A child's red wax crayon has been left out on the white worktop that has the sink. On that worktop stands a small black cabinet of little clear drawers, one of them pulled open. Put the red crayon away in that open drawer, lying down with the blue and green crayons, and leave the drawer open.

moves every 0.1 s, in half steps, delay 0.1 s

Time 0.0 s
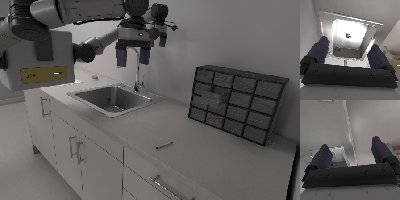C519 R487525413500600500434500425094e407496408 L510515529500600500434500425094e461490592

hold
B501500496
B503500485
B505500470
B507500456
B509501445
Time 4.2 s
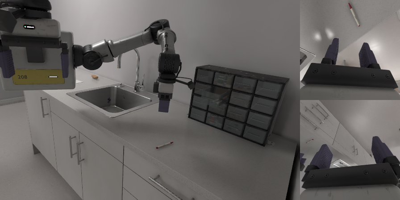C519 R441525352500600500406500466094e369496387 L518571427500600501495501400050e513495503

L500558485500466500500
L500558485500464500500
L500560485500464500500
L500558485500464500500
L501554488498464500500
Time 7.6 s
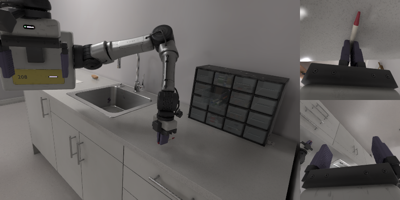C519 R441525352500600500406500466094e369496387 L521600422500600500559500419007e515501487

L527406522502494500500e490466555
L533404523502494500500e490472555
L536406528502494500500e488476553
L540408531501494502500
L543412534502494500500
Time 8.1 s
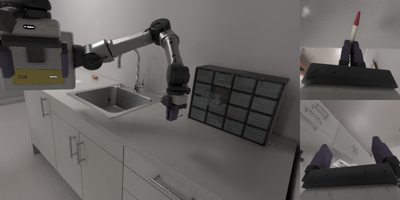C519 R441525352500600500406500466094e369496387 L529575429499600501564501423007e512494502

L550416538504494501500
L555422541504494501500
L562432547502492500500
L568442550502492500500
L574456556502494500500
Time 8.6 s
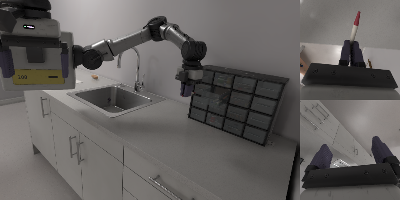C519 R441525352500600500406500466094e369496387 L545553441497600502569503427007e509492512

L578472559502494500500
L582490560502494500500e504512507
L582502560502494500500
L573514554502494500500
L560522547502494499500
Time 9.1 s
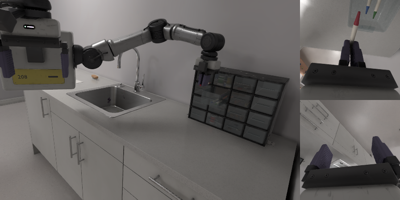C519 R441525352500600500406500466094e369496387 L564548455496600503572505431007e511495514

L543522534500494498500
L527518522500496500500
L514508510
L506502501
hold
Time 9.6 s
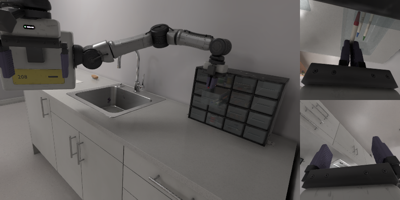C519 R441525352500600500406500466094e369496387 L574552464495600503575505434007e513500513

hold
L500518502
L499538504502498500500
L500554502
L500558500
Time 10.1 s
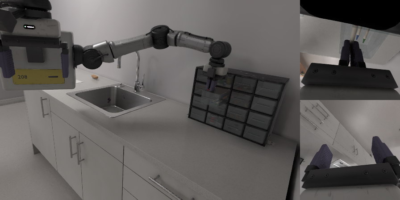C519 R441525352500600500406500466094e369496387 L575556464495600504575506434007e514502514

L500556500e506522501
L500544500e504516499
L500530500e502510500
L500516500
hold
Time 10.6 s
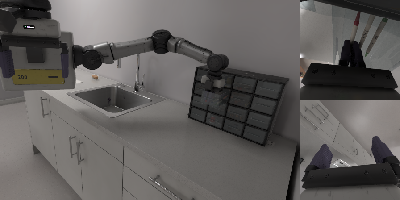C519 R441525352500600500406500466094e369496387 L574570464495600504576506435007e515508514

hold
hold
L500502500500500500510
L500502500500500500505
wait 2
L502494499
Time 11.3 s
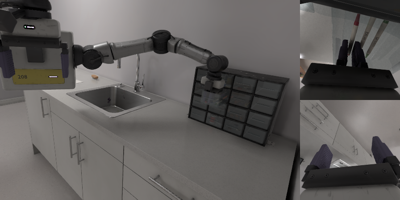C519 R441525352500600500406500466094e369496387 L575570464495600504576506435012e515508514

L500478500
L502454499
L505430497
L503418495500500498538
L498418493
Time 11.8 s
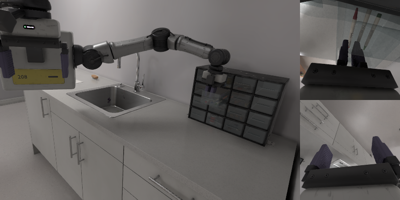C519 R441525352500600500406500466094e369496387 L575561464495600504576506435012e514504513

L486430482502500499500
L470442463507500496500e481450479
L460456455511502490500
L461470453511502488500
L470484465508500492500
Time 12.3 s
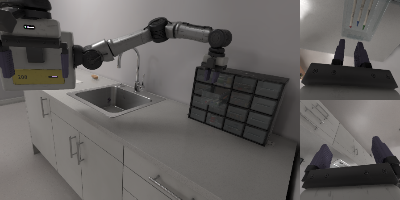C519 R441525352500600500406500466094e369496387 L569542455501600510575505434034e509490507

L486494484
hold
hold
hold
hold
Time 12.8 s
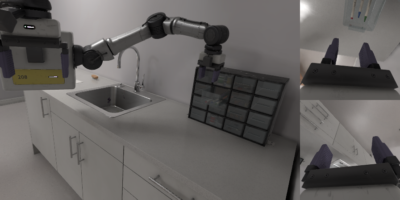C519 R441525352500600500406500466094e369496387 L566540452504599512576505435050e509488506

hold
hold
hold
hold
hold
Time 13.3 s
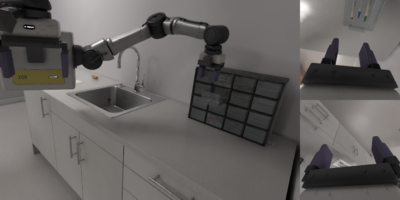C519 R441525352500600500406500466094e369496387 L566541452504599512576505435050e509488506

hold
hold
hold
hold
hold
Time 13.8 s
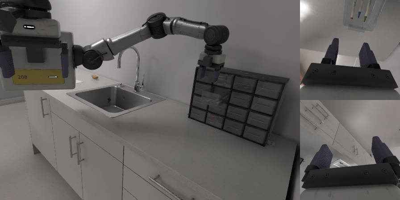C519 R441525352500600500406500466094e369496387 L566541452504599512576505435050e509488506

done
